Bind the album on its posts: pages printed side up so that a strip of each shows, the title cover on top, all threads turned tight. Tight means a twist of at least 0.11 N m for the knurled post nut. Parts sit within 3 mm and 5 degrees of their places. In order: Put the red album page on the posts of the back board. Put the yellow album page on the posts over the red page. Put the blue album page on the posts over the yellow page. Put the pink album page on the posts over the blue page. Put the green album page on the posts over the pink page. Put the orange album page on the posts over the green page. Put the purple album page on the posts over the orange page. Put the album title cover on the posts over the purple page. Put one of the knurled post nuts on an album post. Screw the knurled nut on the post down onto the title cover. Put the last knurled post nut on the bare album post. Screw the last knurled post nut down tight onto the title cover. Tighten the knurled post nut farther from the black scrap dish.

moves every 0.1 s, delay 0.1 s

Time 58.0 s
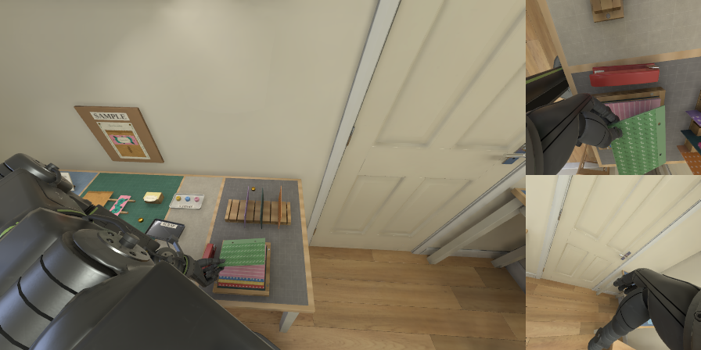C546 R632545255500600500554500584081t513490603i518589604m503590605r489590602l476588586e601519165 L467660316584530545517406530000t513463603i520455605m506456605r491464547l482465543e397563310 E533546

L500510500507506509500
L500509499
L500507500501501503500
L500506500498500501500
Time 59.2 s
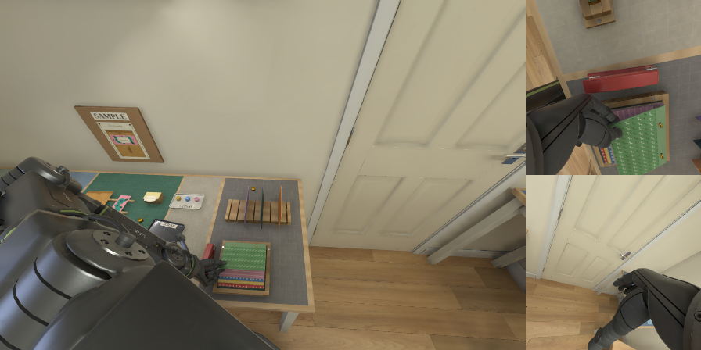C546 R632545255500600500554500584081t513490603i518589604m503590605r489590602l476588586e601519165 L468666316583538540528409530000t513463603i520455605m506456605r491464547l482465542e398566312 E533546

Lt501471483i495519490m498516489
Lt500489496i499507498m499506497
L499498499t501500500i500499500m501500500
L499497499t501501500i500498500m500499500
L499496499t500501499i500498499m500498499
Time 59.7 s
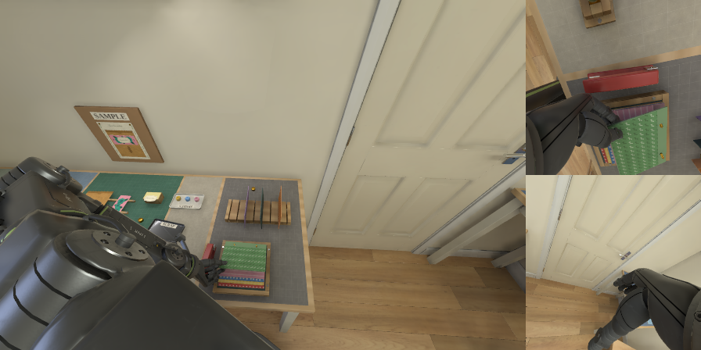C546 R632545255500600500554500584081t513490603i518589604m503590605r489590602l476588586e601519165 L468666316583538540528409530000t513465604i521455606m505455605r491464547l482465543e398566312 E533546

L498496499t500501499i499498500m500498499
L497496498t500505500i499495500m500494500r500501501l500500501
L492498495t499507500i499494500m500494500r500500503l500501501
L486499492t499506501r500501503l500501503
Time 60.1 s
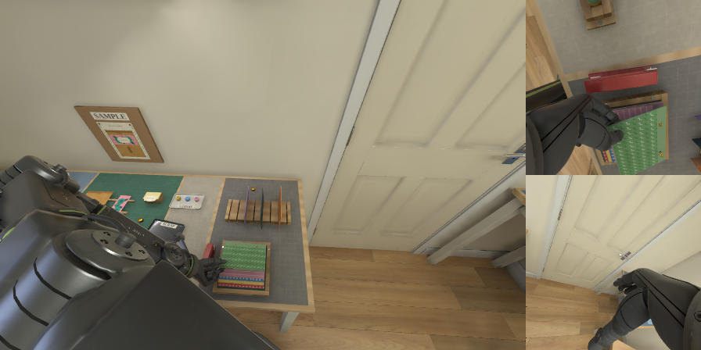C546 R632545255500600500554500584081t513490603i518589604m503590605r489590602l476588586e601519164 L467664316583538540528409530003t514467603i520451606m506452605r491464547l482465543e398565311 E533546

L477498489i500498500m500498500r500501506l501502505
L474496488499499499500
L488493493495491494500t500501500r500501504l500500503
L508489501490482489500r500501502l500500502
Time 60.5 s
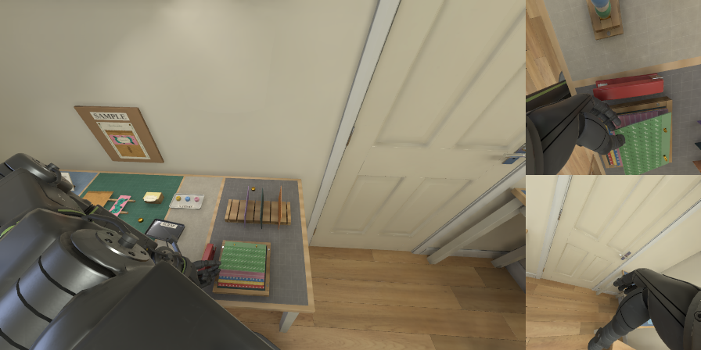C546 R632545255500600500554500584081t513490603i518589604m503590605r489590602l476588586e601519165 L462664313583538540528409530013t513473604i519447605m505447605r491466553l482467547e396562310 E533546

L526487509486475485500r500500501
L535485514484472482500r500500501
L538485516483470481500l500500501
L539486517483470481500
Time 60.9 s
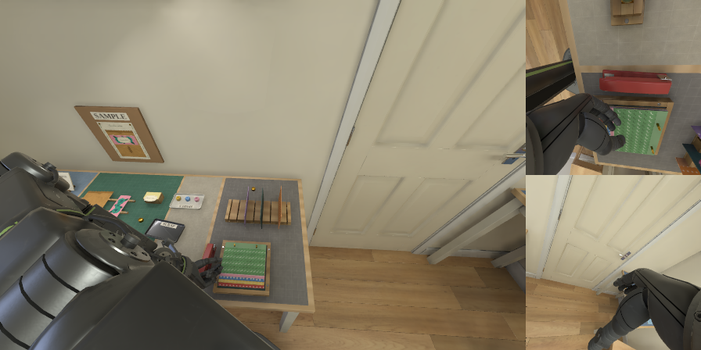C546 R632545255500600500554500584081t513490603i518589604m503590605r489590602l476588586e601519165 L466660315578533553507411545014t513474604i520447606m505447605r492466555l482467549e396562310 E533546

L539487518483469481500
L539488519483469481500
L539489519483470481500
L540490520484470481500
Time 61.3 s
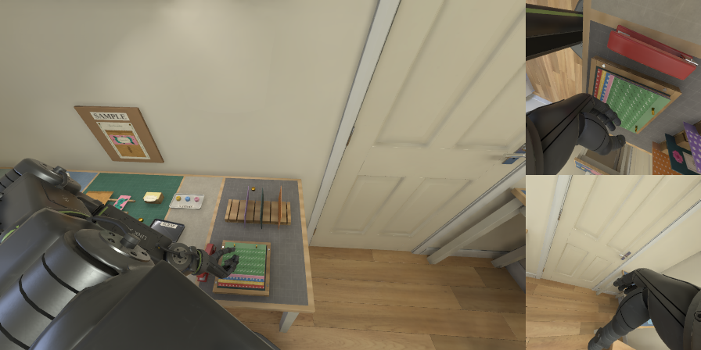C546 R632545255500600500554500584081t513490603i518589604m503590605r489590602l476588586e601519165 L478656322563530571473422557014t513474604i520447606m505447605r492466555l482467550e398567311 E533546

L540490521484470481500
L540491522484470480500
L539492523483470480500
L539494524483470481500e523529507
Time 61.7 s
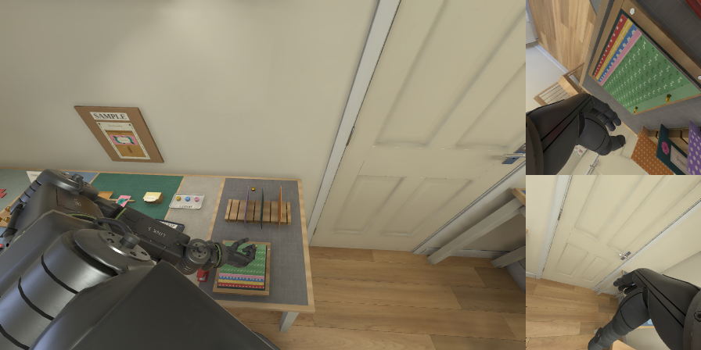C546 R632545255500600500554500584081t513490603i518589604m503590605r489590602l476588586e601519165 L490653329544533583440441555014t513474604i520447606m505447605r492466555l482467550e402575313 E533546

L539495526483470481500
L540496527484470481500
L540497528484469481500
L540497528484470481500
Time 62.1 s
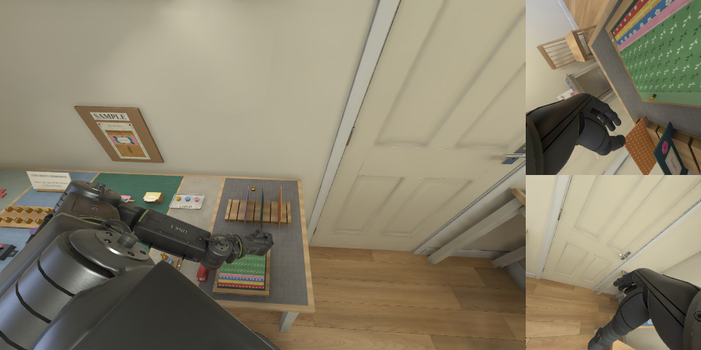C546 R632546255500600500554500584081t513490603i518589604m503590605r489590602l476588586e601519164 L501652337524541588415465539014t513474604i520447606m505447605r492466555l482467550e410584315 E533546

L537498528484471482500
L534499526485474483500
L524499518489481488500
hold
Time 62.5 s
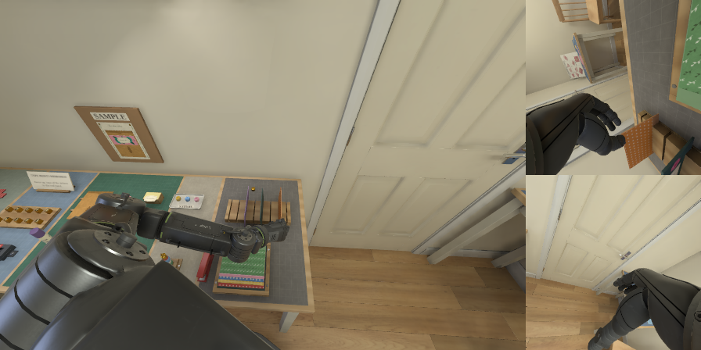C546 R632546255500600500554500584081t513490603i518589604m503590605r489590602l476588586e601519164 L513652346506553584402488514014t513474604i520447606m505447605r492466555l482467550e419594315 E533546

hold
hold
L499499500
hold
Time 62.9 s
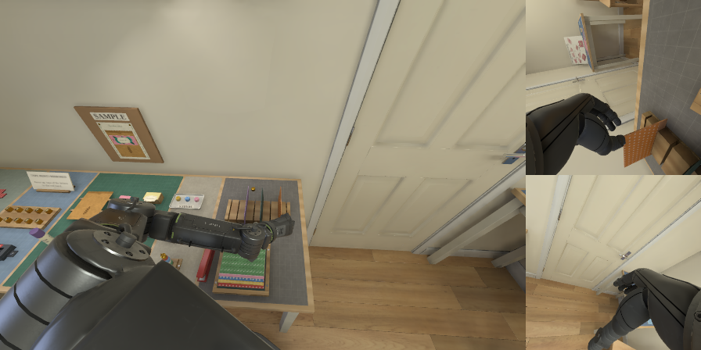C546 R632546255500600500554500584081t513490603i518589604m503590605r489590602l476588586e601519164 L516652349501558582400494505014t513474604i520447606m505447605r492466555l482467550e423597315 E533546

L499500501500501499500
L498505508500505496500
L496509515500508493500
L496513520500508494500
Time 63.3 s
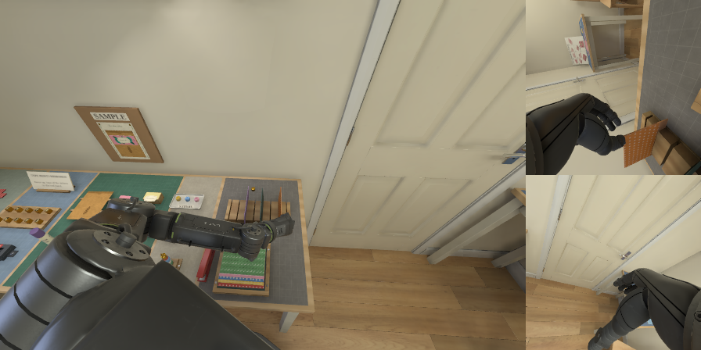C546 R632546255500600500554500584081t513490603i518589604m503590605r489590602l476588586e601519164 L516653349503558582400495506014t513474604i520447606m505447605r492466555l482467550e422597315 E533546

L497514521
L499513519
L500511515t500498500i500503500m500503500
L501506509t500496500i500506500m500505500
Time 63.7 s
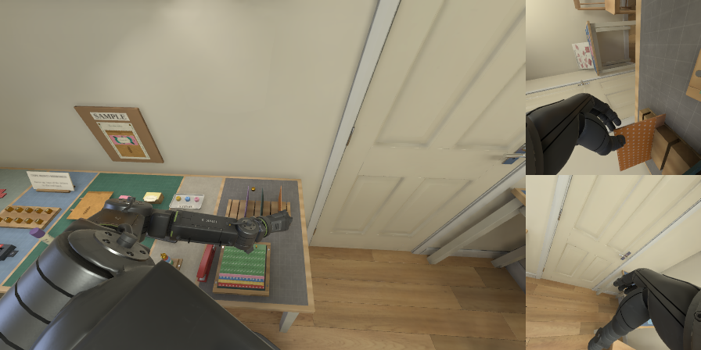C546 R632546255500600500554500584081t513490603i518589604m503590605r489590602l476588586e601519164 L516657356511557581401501513014t513474604i520447606m505447605r492466555l482467550e422597315 E533546

L500503505
Lt500496500i500506500m500505500
Lt500496500i500506500m500505500
Li500506499m500505500
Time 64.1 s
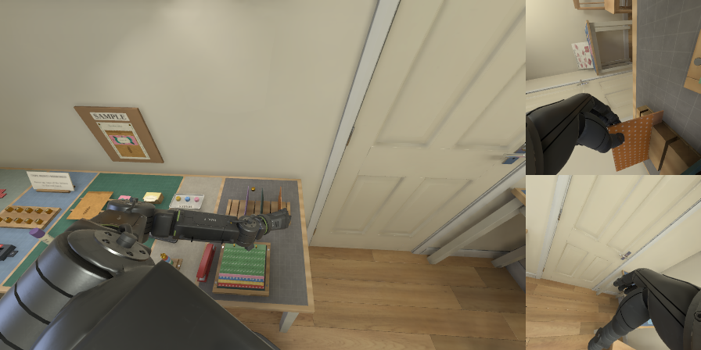C546 R632546255500600500554500584081t513490603i518589604m503590605r489590602l476588586e601519164 L516658358511557581401501513005t513470604i520453606m505452605r492466555l482467550e423598315 E533546

L499497499t500496500i500504499m500504500
L500486499t500493498i499505498m499503498
L501473496t503476488i497512494m499510493r500500498l501500498e494484511
L500466483t506463475i494520489m498518487
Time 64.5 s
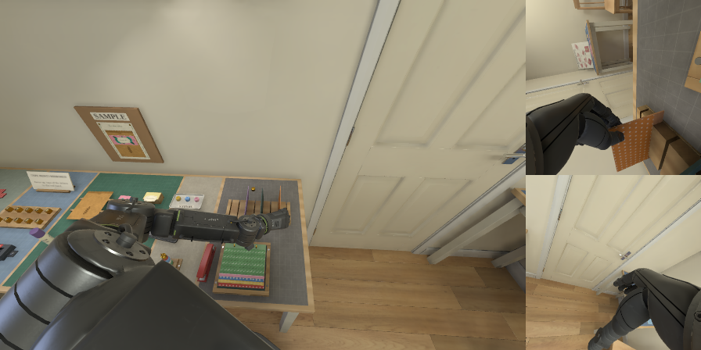C546 R632546255500600500554500584081t513490603i518589604m503590605r489590602l476588586e601519164 L516658358511557581401501513000t513468605i520457606m505457606r492466555l482467550e423597315 E533546

L499466467t507460470i493522487m498520486r500500497
L497470449501501500500i491522488l501500498
L494475436501502501500t507462472i492523487m497520486r500500498
L486481433506508505500r500500498l500500498
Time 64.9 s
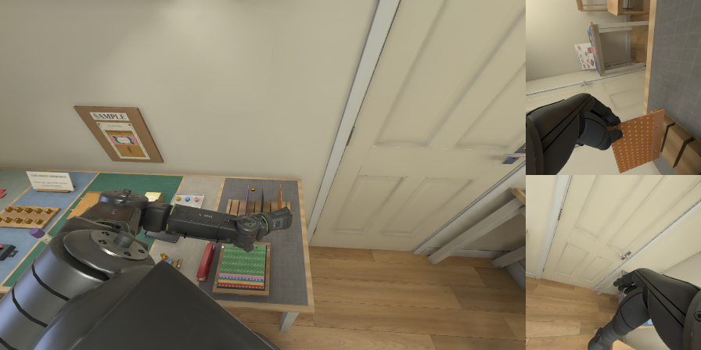C546 R632546255500600500554500584081t513490603i518589604m503590605r489590602l476588586e601519164 L516647350511557581401501513000t513465603i520457605m505457604r492466553l482467548e419593317 E533546

L477488439511515510500i492524486r500500498l500500498
L470497455516522514500
L465504470518526517500r500500498l500500498
L463508482520528518500
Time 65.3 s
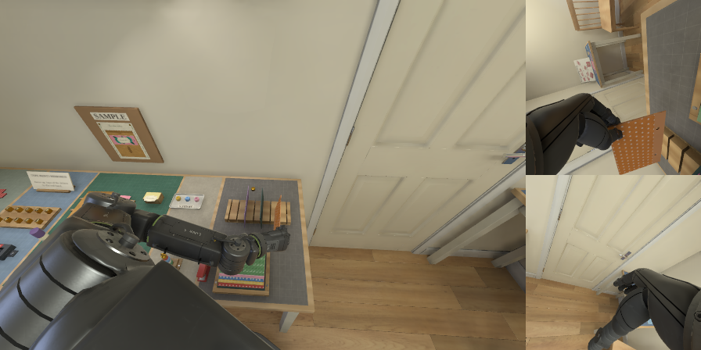C546 R632546255499600500554500584081t513490603i518589604m503590605r489590602l476588586e601519165 L511643332517551584404491525000t513465603i520458606m505457604r492466551l482467545e413590313 E533546

L462510488520529519500
L462510490520530519500r500499498l500499499
L462510490520529519500
L462510491520529519500
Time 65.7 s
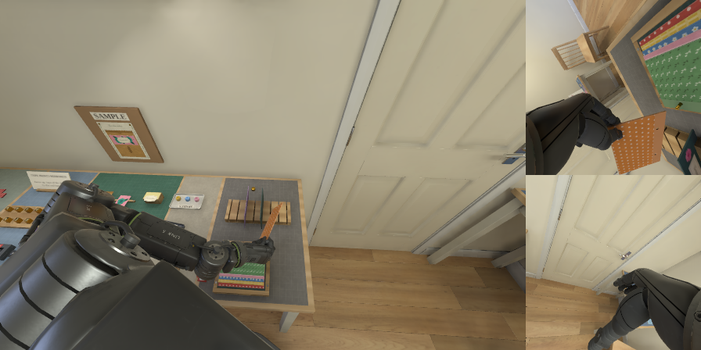C546 R632546255500600500554500584081t513490603i518589604m503590605r489590602l476588586e601519164 L501645327535538586419465548000t513465603i520458606m505457604r492466549l482467544e405580313 E533546

L462510491520529519500
L462510492520529519500
L462510492520529519500
L462510492520529519500
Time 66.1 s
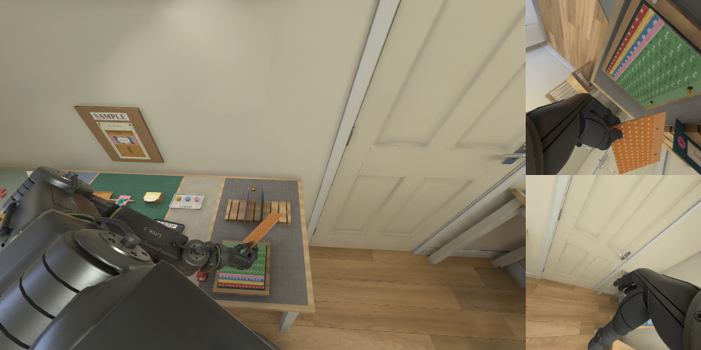C546 R632546255500600500554500584081t513490603i518589604m503590605r489590602l476588586e601519165 L490648324554529579446439559000t513465603i520458606m505457604r492465548l482466543e400571312 E533546

L463509492520529519500
L463508492521529519500
L463509492520529518500
L463512493520528518500
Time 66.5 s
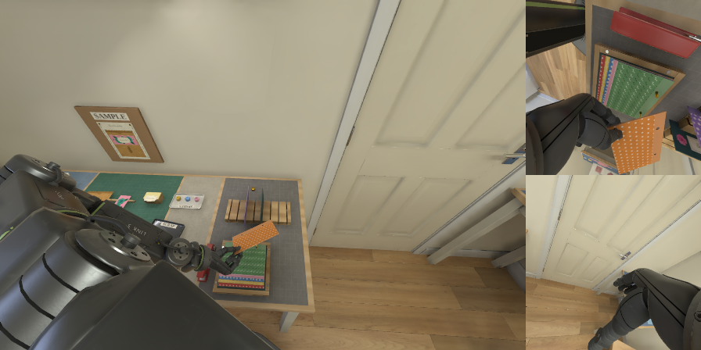C546 R632546255500600500554500584081t513490603i518589604m503590605r489590602l476588586e601519165 L479651321571526565479419555000t513465603i520458606m505457604r492465548l482466543e397563311 E533546

L466515494519527517500
L474521495515521514500
L482524496510514509500
L491520497505507505500
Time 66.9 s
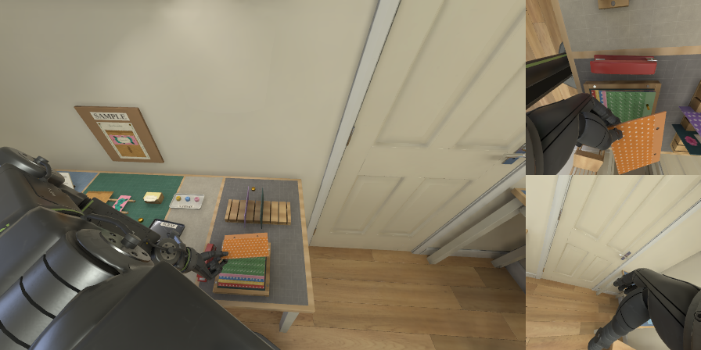C546 R632546255500600500554500584081t513490603i518589604m503590605r489590602l476588586e601519165 L469655318583528548509408539000t513465603i520458606m505457604r492465548l482466543e396559310 E533546

L495512498
hold
hold
hold
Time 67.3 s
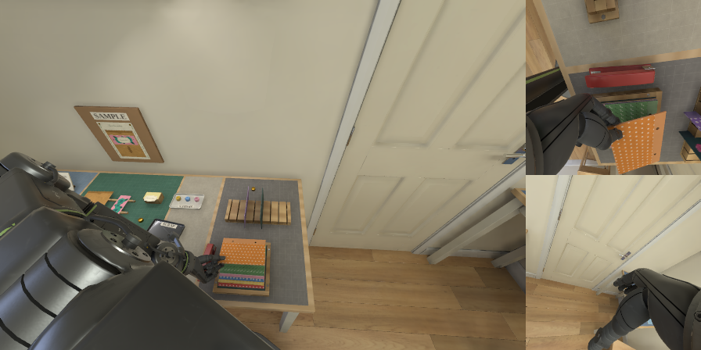C546 R632545255500600500554500584081t513490603i518589604m503590605r489590602l476588586e601519164 L467660318584530544515407534000t513465603i520458606m505457604r492465548l482466543e396562310 E533546

hold
L501504500496501499500
L502509501493501499500
L502510501493501499500
L501509501495501499500
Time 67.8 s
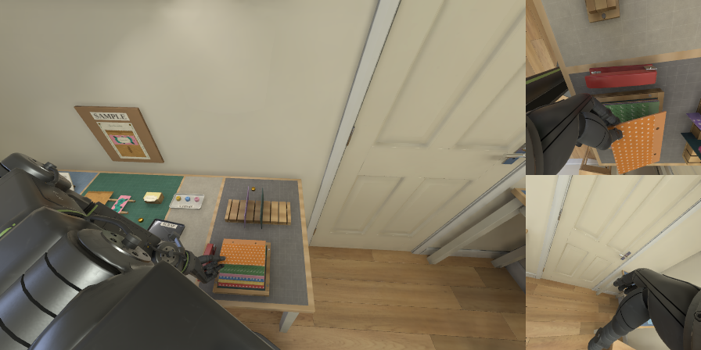C546 R632546255500600500554500584081t513490603i518589604m503590605r489590602l476588586e601519165 L467661318585531543515408537000t513465603i520458606m505457604r492465548l482466543e397563310 E533546

L500507500496500499500i492524485r500499499l500499499
L499506500497500500500
L500504500496500500500
L500502500496500500500
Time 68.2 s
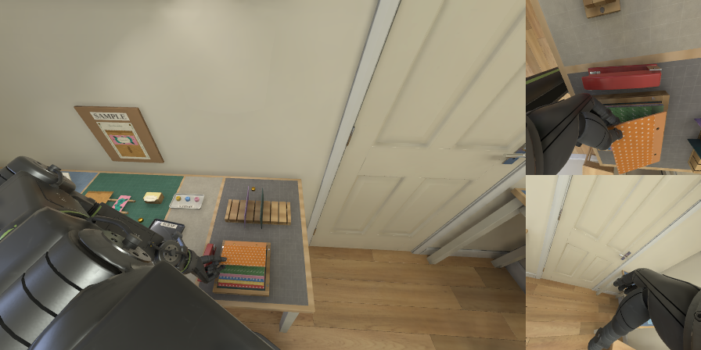C546 R632546255500600500554500584081t513490603i518589604m503590605r489590602l476588586e601519164 L468664318585532541514410541000t513465603i520458605m505457604r492465547l482465543e397565310 E533546

L500501500496500500500
hold
L499500500
hold
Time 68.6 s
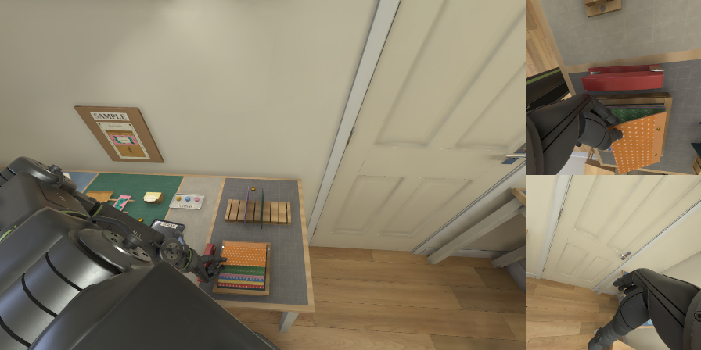C546 R632546255500600500554500584081t513490603i518589604m503590605r489590602l476588586e601519165 L468665318585534540514412545000t513465603i520458605m505457604r492465547l482465542e397565310 E533546

hold
hold
L500499499t506470482i494519490m498516490r500499500
L500498499t502489495i498507497m499506497r500499500
L500497499t500501500i500499500m500499500r500501500
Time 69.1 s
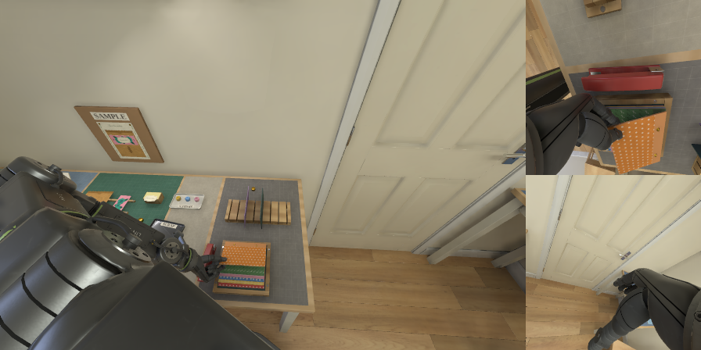C546 R632546255500600500554500584081t513490603i518589604m503590605r489590602l476588586e601519165 L468665318585534539514412545000t513465603i520458605m505457604r492464547l482465542e397565310 E533546

L499496499t500501500i500499500r500501500
L498496499t500501500i500498500m500498500
L496496498t500501500i500498500m500498500
L491498495t500505500i500493500m500494500r500500501l500500501
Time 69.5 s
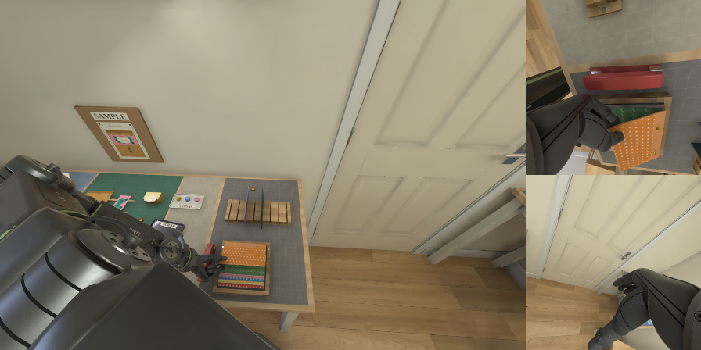C546 R632546255500600500554500584081t513490603i518589604m503590605r489590602l476588586e601519164 L468664318585534539514412545000t513468604i520456606m505455605r492465547l482465542e397564310 E533546

L485499492t500507500i499491499m500493500r500501503l500501503
L477498489t500505500i500493499l501503504
L473497488499499499500t500502501i500497500r500501506l500501504
L482493494495491495500l500500502
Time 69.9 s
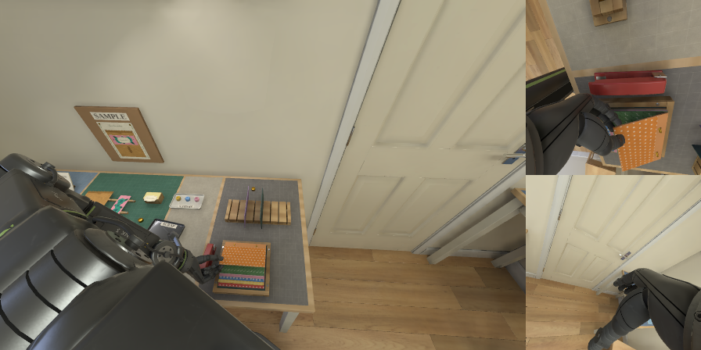C546 R632546255500600500554500584081t513490603i518589604m503590605r489590602l476588586e601519165 L464663316585534540515412545013t513474604i520448605m505448605r492466549l482466545e396562310 E533546

L497489502490482490500l500500501
L509487510486474486500r500500503l501501503
L516486515484470484500
L518487517483468483500l500500501
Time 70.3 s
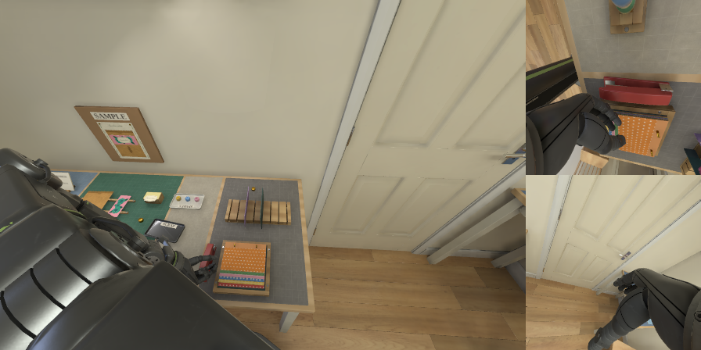C546 R632545255500600500554500584081t513490603i518589604m503590605r489590602l476588586e602519165 L461661317581532549501415553014t513474605i520448605m505447605r492466554l482467548e395559309 E533546

L519487518482468483500l500500501
L518488519482468483500
L519489521483468483500
L519491522483468483500
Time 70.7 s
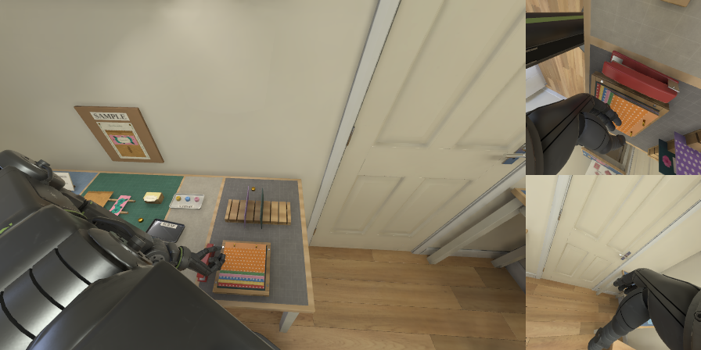C546 R632546255500600500554500584081t513490603i518589604m503590605r489590602l476588586e601519165 L466657323566529569467429562014t513474605i520448605m505447605r492466556l482468550e396560309 E533546

L519492524483468483500
L519493525483468483500
L519494526483468483500
L519495526483468483500
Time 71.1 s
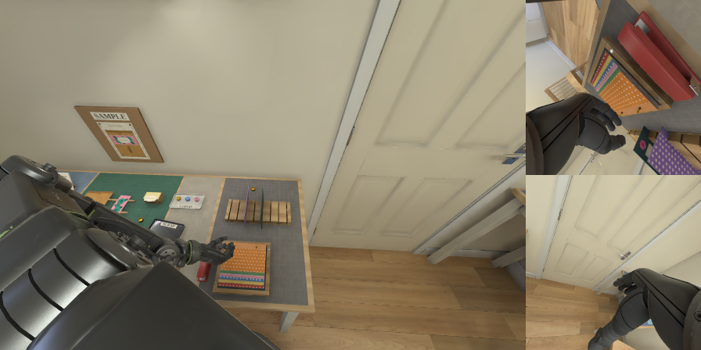C546 R632546255500600500554500584081t513490603i518589604m503590605r489590602l476588586e601519165 L471654331545533583435449556014t513474605i520448605m505447605r492466556l482468550e397564310 E533546

L519496527483469484500e509516506
L519498529483469484500
L519499530483468484500
L519500531484468484500
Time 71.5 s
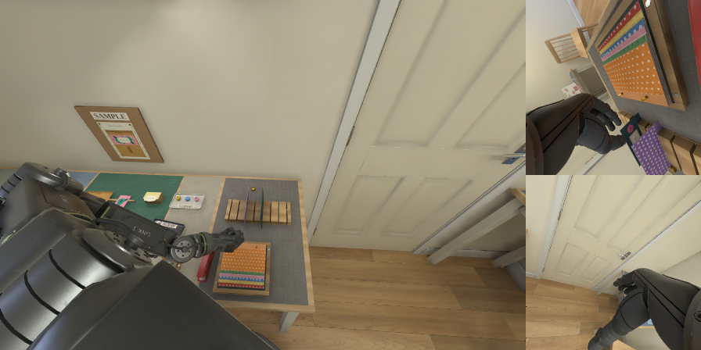C546 R632545255500600500554500584081t513490603i518589604m503590605r489590602l476588586e601519165 L476653340523543587411472537014t513474605i520448605m505447605r492466556l482468550e399569311 E533546

L518500530484470484500
L513500522489478488500
hold
hold
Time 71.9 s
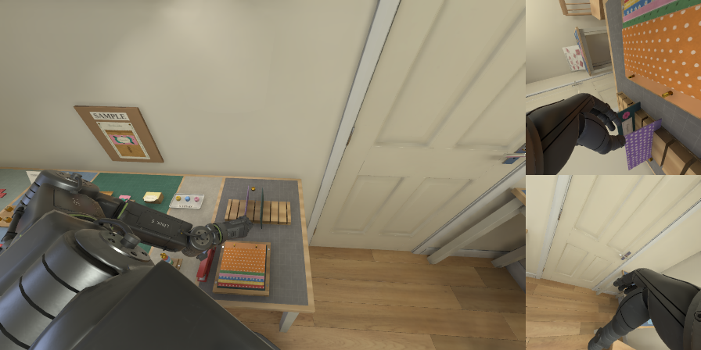C546 R632545255500600500554500584081t513490603i518589604m503590605r489590602l476588586e601519164 L481654349503556583401492510014t513474605i520448605m505447605r492466556l482468550e403575313 E533546

hold
hold
hold
L499505507499505496500
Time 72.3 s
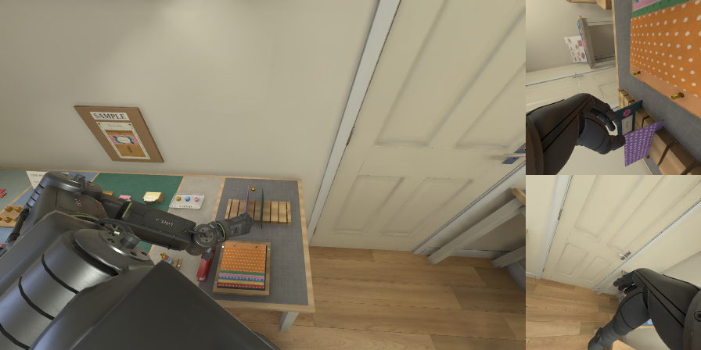C546 R632545255500600500554500584081t513490603i518589604m503590605r489590602l476588586e601519165 L482654350501557582400495505014t513474605i520448605m505447605r492466556l482468550e403576313 E533546

L497510514499509494500
L497514519499509494500
L498515520
L500514517
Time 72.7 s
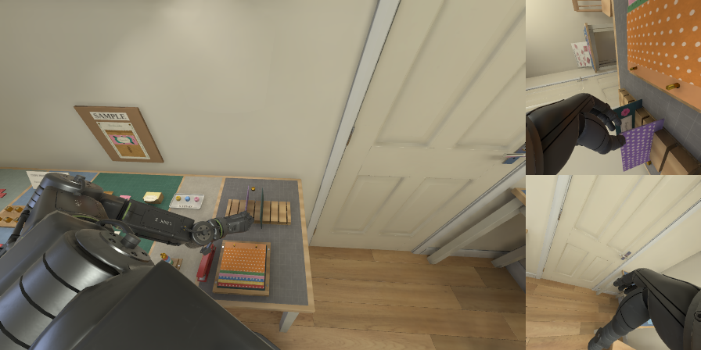C546 R632545255500600500554500584081t513490603i518589604m503590605r489590602l476588586e601519165 L482657354510557581401500512014t513474605i520448605m505447605r492466556l482468550e403576313 E533546

L500511514t500496500i500503500m500502500
L501506509t500494500i500506500m500504500
Lt500494500m500504500
Lt500494500i500506500m500505501
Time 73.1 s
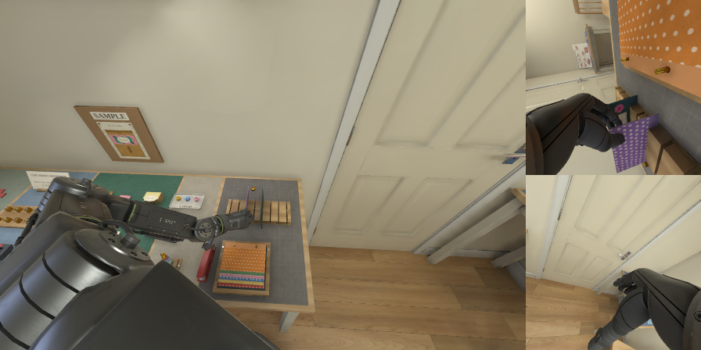C546 R632545255500600500554500584081t513490603i518589604m503590605r489590602l476588586e601519164 L482660359512558581401501514007t513470605i520451606m505450605r492466556l482468550e405579313 E533546

L499500500t500494500i500506500m500505501
Lm500505500
Lt501491497i498506498m500504498
Lt503474487i496513494m499511493r500500498l500499498
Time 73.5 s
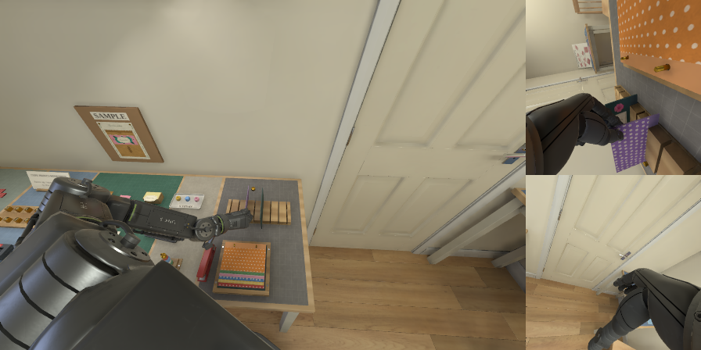C546 R632545255500600500554500584081t513490603i518589604m503590605r489590602l476588586e601519165 L482660359512558581401501514000t513467606i521455606m505455606r492466556l482468550e405579313 E533546

Lt506461473i494520488m498518488l501500498
Lt508458468i493523486m498520486r500500497
L500497499i493524486m498521486l501500498
L500486498t508460470i493525486r500500498
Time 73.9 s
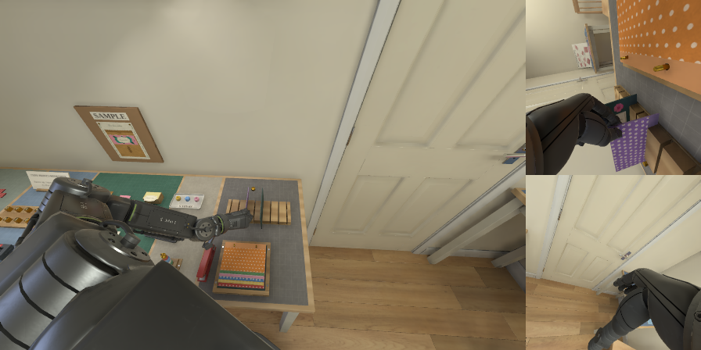C546 R632545255500600500554500584081t513490603i518589604m503590605r489590602l476588586e601519164 L482660359512558581401501514000t513463604i520456606m505455605r492466553l483467548e405579313 E533546

L501473496r500500498l500500498
L500466484r500500498l500500498
L500466468
L498470450i493525485r499500498l500500498
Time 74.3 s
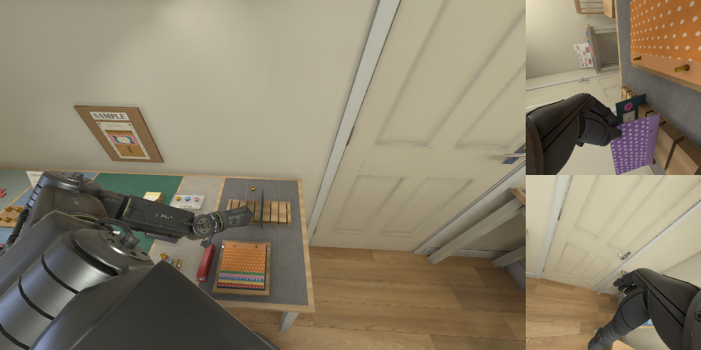C546 R632545255500600500554500584081t513490603i518589604m503590605r489590602l476588586e601519164 L482653357512558581401501514000t513463604i520456606m505455605r492467551l483467546e403575313 E533546

L497474437501502501500
L494480434505508505500r500500498l500499499
L491487439510515509500
L488495454515522513500
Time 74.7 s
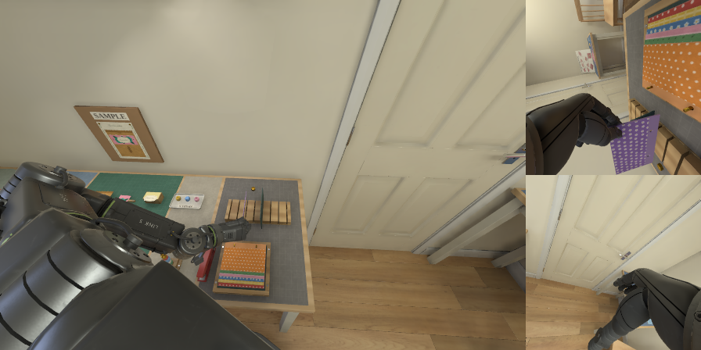C546 R632545255500600500554500584081t513490603i518589604m503590605r489590602l476588586e601519165 L482645339513556582402498518000t512463604i520456606m505455605r492467549l482467544e399568312 E533546

L487502469518527516500r500499499l500499499
L487506481519529517500
L487508487519530518500
L487509490519530518500
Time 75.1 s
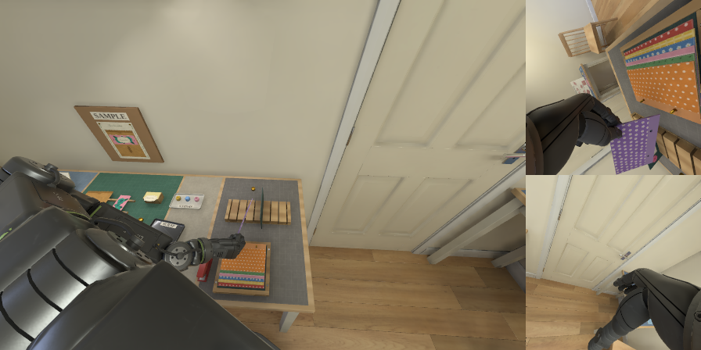C546 R632545255500600500554500584081t513490603i518589604m503590605r489590602l476588586e601519165 L479645329528544585412476541000t512463604i520456606m505455605r492466548l482466543e397564310 E533546

L486509491519530518500r499499499l500499500
L486509491520530518500
L486508491520530518500
L487508491519529518500
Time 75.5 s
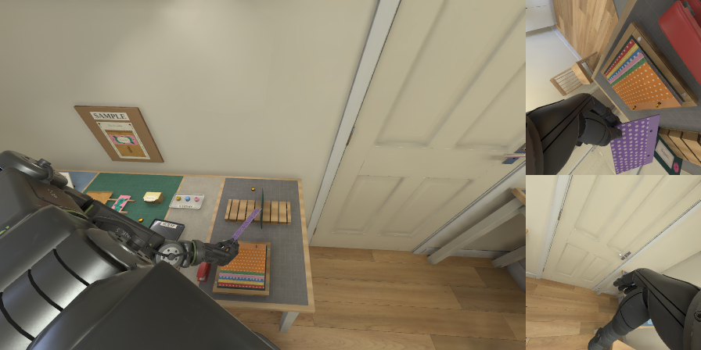C546 R632545255500600500554500584081t513490603i518589604m503590605r489590602l476588586e601519165 L475648326548534581435451558000t512463604i520456606m505455605r491465547l482465543e396561310 E533546

L487508492519529518500
L487508493519529518500
L487508493519530518500
L487507493519530517500
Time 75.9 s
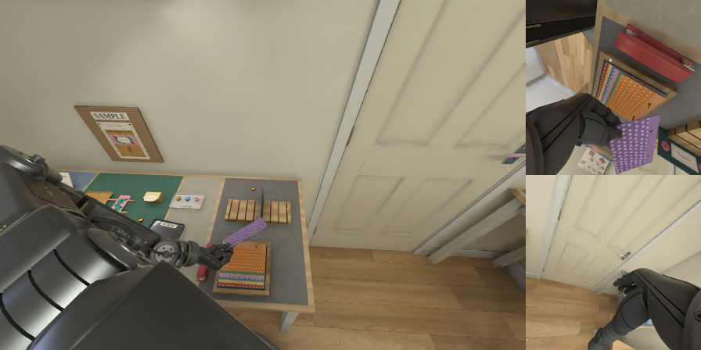C546 R632545255500600500554500584081t513490603i518589604m503590605r489590602l476588586e601519165 L472650323565529570467428561000t512463604i520456606m505455605r491465547l482465543e395558310 E533546

L487507493519530517500
L487510493519530517500
L489513493519528517500
L492520494515523513500
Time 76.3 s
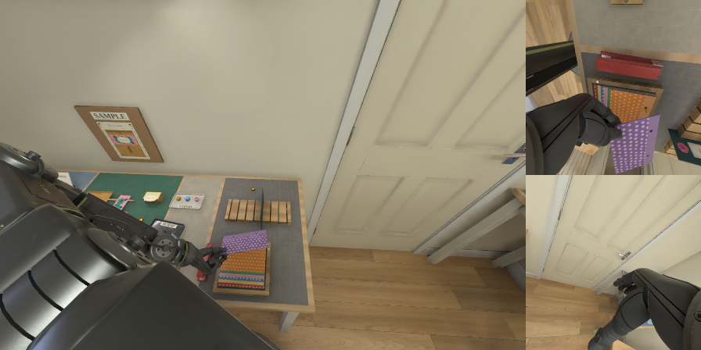C546 R632545255500600500554500584081t513490603i518589604m503590605r489590602l476588586e601519165 L469653321580530552500414550000t512463604i520456606m505455605r491465547l482465543e395556310 E533546

L494524496510516509500
L496520497
hold
hold
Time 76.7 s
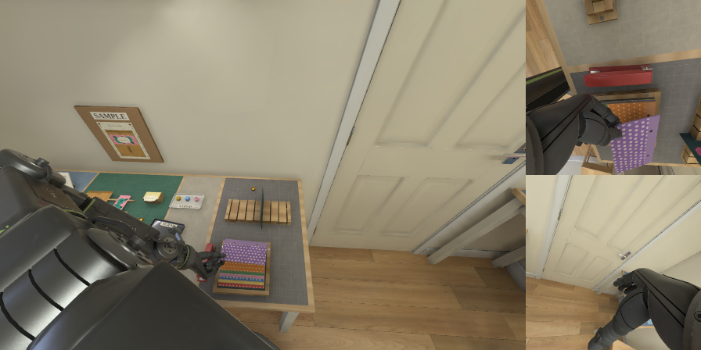C546 R632545255500600500554500584081t513490603i518589604m503590605r489590602l476588586e601519165 L467659319585533542516409539000t512463604i520456606m505455605r491465547l482465543e396560310 E533546

L499501499501500501500
hold
hold
hold
